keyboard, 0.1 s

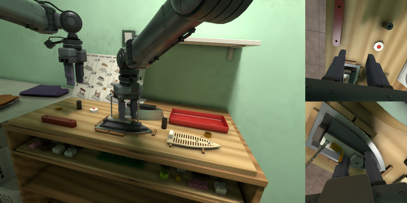R -78 248 561, 0 100 0, 84 0 54, 35. L -294 141 622, 0 100 0, 24 0 97, 42. Base. Camera 321, 2 31 95, 100 -7 0

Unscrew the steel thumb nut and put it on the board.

R> x35
